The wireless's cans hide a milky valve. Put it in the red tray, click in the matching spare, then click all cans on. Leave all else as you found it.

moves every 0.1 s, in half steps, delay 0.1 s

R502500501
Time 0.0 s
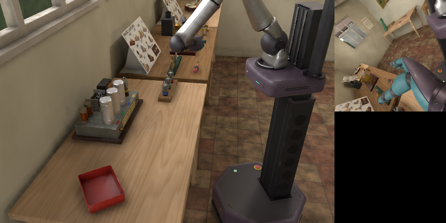C532 R528626630480523595598514517096t515488623i521606624m504606625r487607622l472604602e564545568

B504503500
B514511500
B527521500
B536529500
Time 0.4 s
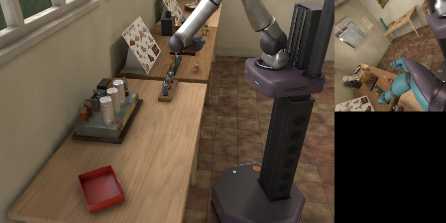C532 R525626628480523595598514517096t515488623i521606624m504606625r487607622l472604602e562545566

B537530500
B531525500
B519515500
hold
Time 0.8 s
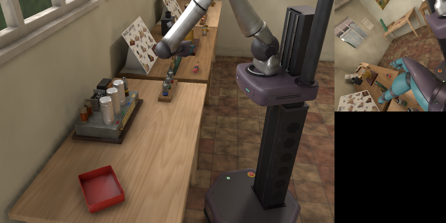C532 R512626612480522595598514517096t515488623i521606624m504606625r487607622l472604602e550545552

hold
hold
hold
R497500497
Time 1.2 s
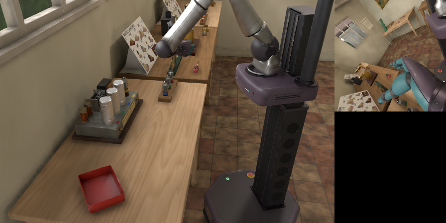C532 R513626613480523595598514517096t515488623i521606624m504606625r487607622l472604602e549545551

hold
hold
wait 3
Rr500499500
Ri501500500m501500500r500482501l500495503
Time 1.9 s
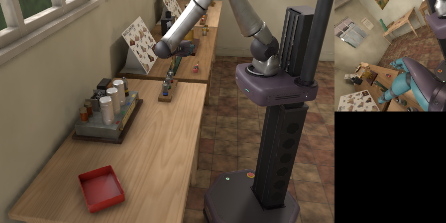C532 R512626613480523595598514517096t515488623i521606624m504606625r487607622l472604602e549545551

Ri502500500r501452490l503467506
Rm502500500r502437461l507440489
Ri502500500r502454449l507441460
Rr502480459l502468454
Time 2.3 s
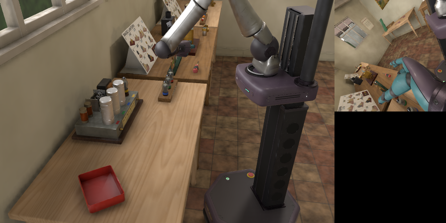C532 R512626613480523595598514517096t515488623i523605624m505606625r489548599l477557603e549545551

Rr501497482l501494468
Rl501501491
R500500500t500504501i500494501m500495500r500501495l501501496
R489500494502492492500i500493501
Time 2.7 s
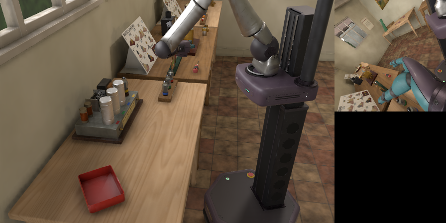C532 R512626613480523595598514517096t515488623i524605624m506606625r490539570l479539562e549545551

R474500490505482485500t500504501m500495500
R461502483507472477500t500505501m500499500l500500499
R456506480509468473500t500514502i500495501m500495500r500500498l500500498
R456510480509466471500t500505501i500498500m500498500r500500499l500500499
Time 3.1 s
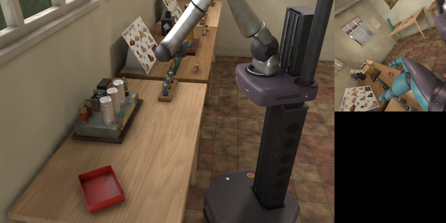C532 R507626611472522593596504528091t515494624i524598625m506601625r490540566l479539560e547546549

R457512482509466471500t500499500i500501500r500499500l500499500
R459512483509466471500t500494499r500500501l500500501
R461512483509466473500
R461512483509466473500
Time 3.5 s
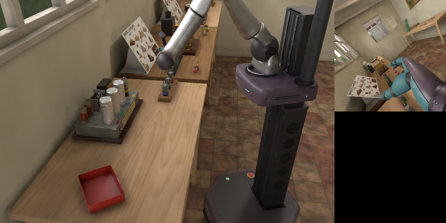C532 R499628607457523587588486546088t515496625i524598626m506599625r490540566l479539559e545549546

R463512486509464471500
R464510487511464472500
R466508487509466471500
R466510487509466471500
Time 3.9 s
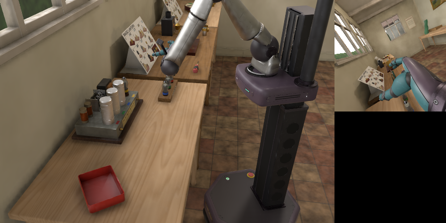C532 R491630604444527578572469562089t515495625i524599626m506599625r490540566l478539560e543551543

R466510489509466471500
R466510489509466471500
R466508487509466473500
R466508487509466473500
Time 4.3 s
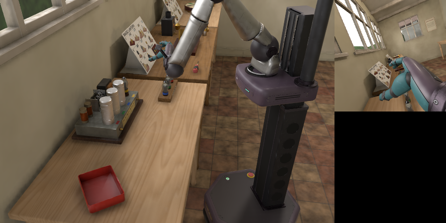C532 R485632601435534568552454573089t515495625i524599626m506599625r490540566l478539560e543552542

R466508487509466471500
R468510490509466471500
R466510489509464471500
R466510489509464473500
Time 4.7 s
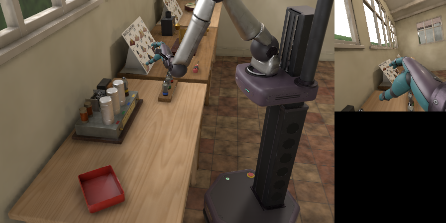C532 R478635598428542556527444578089t515495625i524599626m506599625r490540566l478539560e544551541

R466508489509466471500
R466508489509466471500
R466508489509466471500
R465508491509466473500
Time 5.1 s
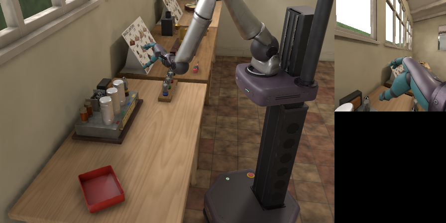C532 R471637596426552543500437577089t515495625i524599626m506599625r490540566l478539560e545550543

R465508491509466473500
R464510488509466473500
R464510488509466471500
R462510488509466471500
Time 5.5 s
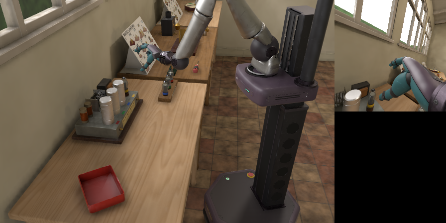C532 R465639593428562531474435571089t515495625i524599626m506599625r490540566l478539560e547548545

R462508488509466471500
R463510486509464471500
R461510485509466471500
R460510487509466471500
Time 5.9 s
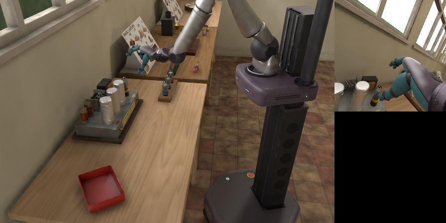C532 R458641590435573521449438560089t515495625i524599626m506599625r490540566l478539560e548546548

R458512487509466473500
R458512487509466473500
R457514484509466471500
R453514483509466471500
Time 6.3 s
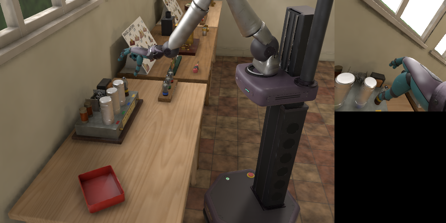C532 R450644587445582513429445544089t515495625i524599626m506599625r490540566l478539560e548546552

R451516482509466471500
R451518482509466473500
R451522482509466473500
R464528487506474481500
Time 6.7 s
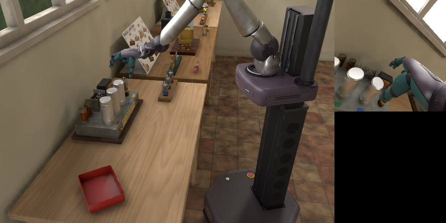C532 R442648584458590508413457524089t515495625i524599626m506599625r490540566l478539560e546547558

R481532494504484489500
R495524496
R500512500
hold
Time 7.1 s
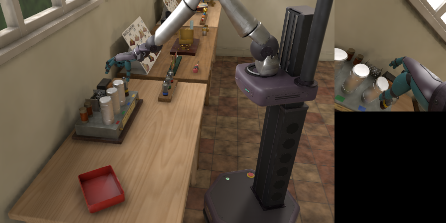C532 R439653582464593506408464515089t515495625i524599626m506599625r490540566l478539560e542550565

hold
R502498501
hold
hold
R504498501
R504496501
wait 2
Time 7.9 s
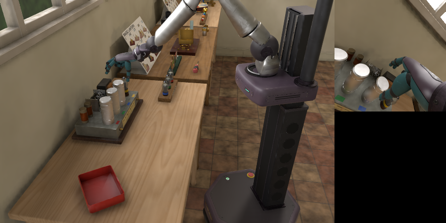C532 R439653582464593506408463515089t515495625i524599626m506599625r490540566l478539560e542551565

hold
R501516503t500504500i500496500m500495500
R499534502499500497500
R499558504t500504500i500496500m500495500
R499568502t500503500i500496500m500495500
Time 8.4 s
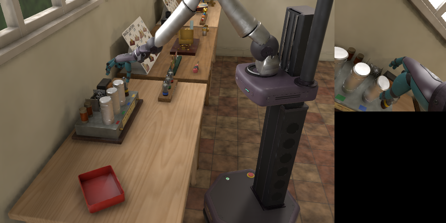C532 R439655583464593506408464515083t515498625i524595626m506595625r490540566l478539560e541552565

R501564503t500503500i500496500m500495500
R502550501t500503500i500496500m500495500
R502528501t500503500i500496500m500495500
Rt500503500i500496500m500495500
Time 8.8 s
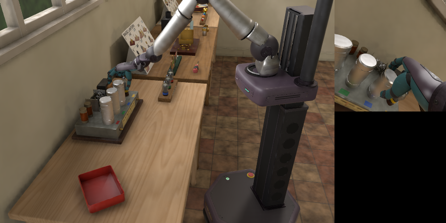C532 R438666583465594505408465515074t515502625i524591626m506590625r490540566l478539560e535558566

Rt500503500i500496500m500495500
Rt500503500i500496500m500495500
Rt500503500i500496500m500495500
Rt500503500i500496500m501495500
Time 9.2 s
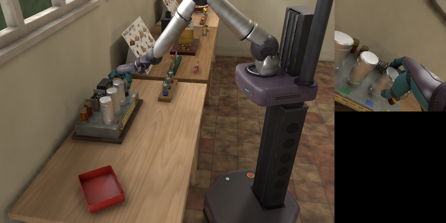C532 R438668583465593505408464515065t515505625i524586626m506584625r490540566l478539560e534559566

Rt500503500i500495500m501495500
Rt500503500i500495500m501500500
Rt500503500i500495500m500501500
Rt500503500i500499500
Rt500504500
Rt500504500
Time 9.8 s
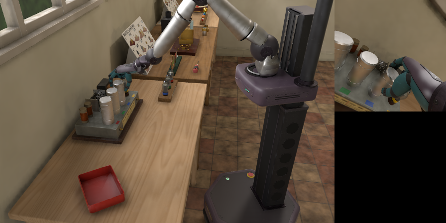C532 R438668583465593505408465515055t515511625i524581626m507582626r490540566l478539560e534559566

Rt500504500
Rt500510499i499494499m500494499r500500499l500500499
Rt501523496i499487498m499488497r500500497l501500497
Rt502533492i499482497m499483495
Rr500500497
Rt503533492i498481497m500482496r500500497l501500498
R502492501501500503500l500500498
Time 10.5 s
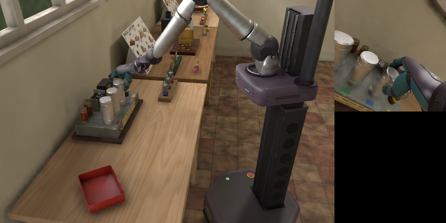C532 R438668583466594505408465515050t515514624i524579625m506580625r490540563l479539557e534559566

R502488501r500500497l500500498
R502482501r500500497l500500498
R502472501
R502458501499500497500t502534491m500484495r500501497l500501498
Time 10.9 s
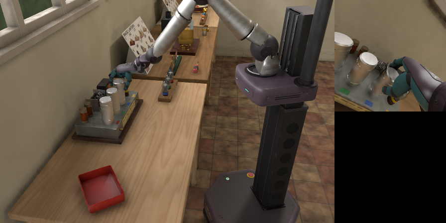C532 R438666583465594506408465515050t515513625i524578625m506578626r490540560l479540554e534558565

R500438500498500493500
R499406502498500493500
R502386501r499501499l500501499
R502384501
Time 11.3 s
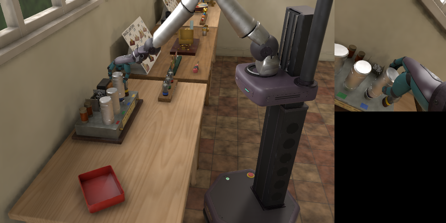C532 R438655583468595505407468515050t515513624i523578625m506578625r490541557l478541552e540553566

R502400501
R502432501r500501499l500501499
R502460501501500498500
R502482501
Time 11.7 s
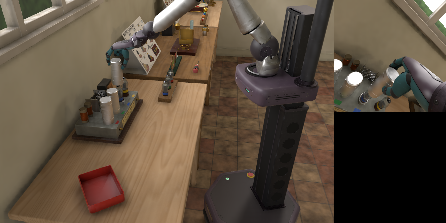C532 R438639583468595505407468515050t515513624i523578625m506578625r490542556l478542551e549545568

hold
hold
hold
R502516501499500502500
R502540501497500503500
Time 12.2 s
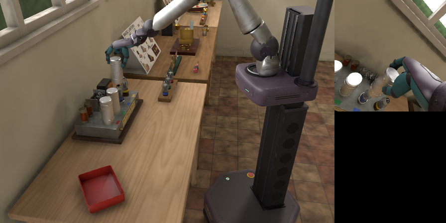C532 R438638583469595505406469515050t515513624i523578625m506578625r490542556l478542551e550544567

R502572501
R502594501
R503598499
R503592499
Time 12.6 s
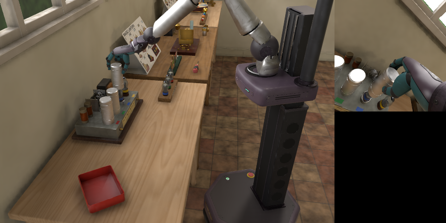C532 R438648583468595504407468516050t515513624i523578625m506578625r490542556l478542551e545548568

R502572501
R502554501
R502540501
R502532501
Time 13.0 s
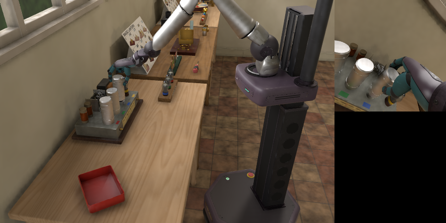C532 R438662583468595504407468516050t515513624i523578625m506578625r490542556l478542551e537555568

R504530501
R502526501
R502524501
R503520499
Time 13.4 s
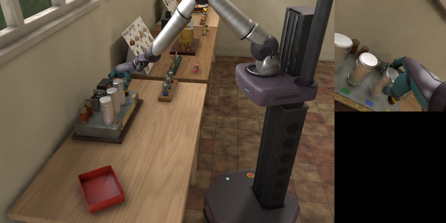C532 R438668583468595504407468516050t515513624i523578625m506578625r490542556l478542551e534559567

R504526499
R504530499
R502528501
hold
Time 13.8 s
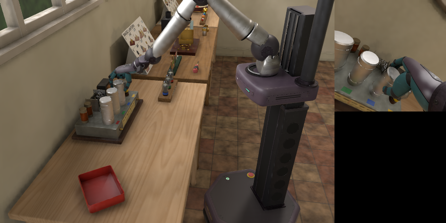C532 R438669583467594504407467516049t514514624i524578625m506579625r490542556l478542551e533560567

hold
R502516501t502525495i499487498m500487497r500501500
R502510501t501508499i500495499m500495499
R502504501t500499500i500501500m500501500r500499500
R502498501t500497500i500503500m500503500r500499500
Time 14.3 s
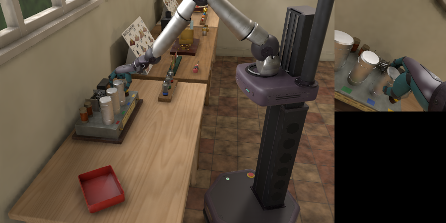C532 R438669583468595504407468516050t514514624i524579625m506579625r490543556l478542551e533560567

R503494499t500495500i499505500m500505500
R503490497t500488500i499512500m500512500r500499504l501498502
R500486487501498503500t501488500i500509500m500509500l500499503
R496484472t501494501m500505500r500499507l500499504
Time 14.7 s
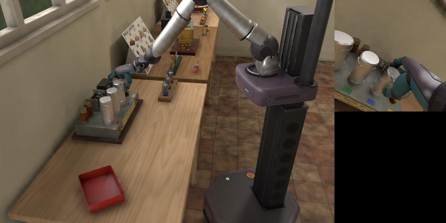C532 R438669582468595504407468516062t514508624i523585625m506586625r490541557l478542551e534559567

R491480449501494503500l500499503
R489480429501492504500t500502500r500500504l501498504
R486488420503492505500t500502500r500500502
R488498420503492505500r500500502l501499503
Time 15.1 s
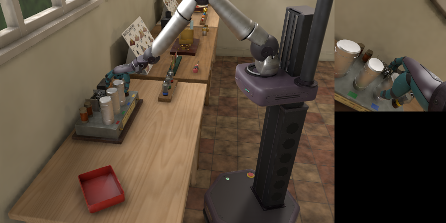C532 R436666575467594504407466513074t515502624i524591625m506591625r490540564l478540556e535558562

R490506434503492505500r500500502
R494508454
R497506476l500500501
hold
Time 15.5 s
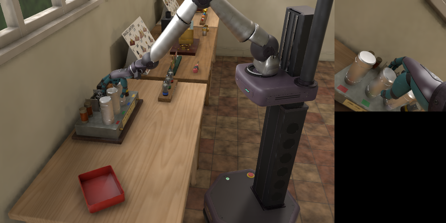C532 R434666563464593503407464508072t515503624i524591625m506591625r490540566l479539559e534559554

hold
hold
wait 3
R499500502
hold
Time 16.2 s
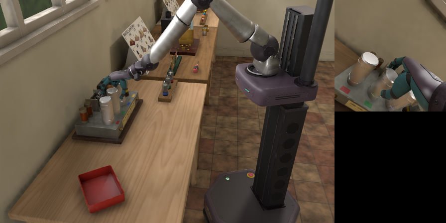C532 R434667562464593503407464508072t515503624i524591625m506591625r490540566l479539559e533560553

hold
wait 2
R504504501t500505500i500495500m500495500
R504512501
R504512501t500505500i500495500m500495500
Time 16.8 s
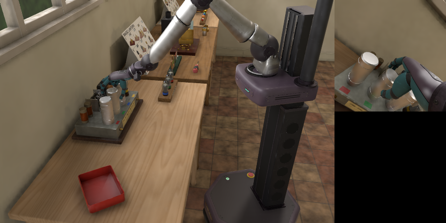C532 R434667562464593503407463508071t515504624i524590625m506590625r490540566l479539559e533560553

Rt500505500i500495500m500495500
Rt500505500i500495500m500495500
Ri500495500m500495500
Rt500499500i500495500m500495500
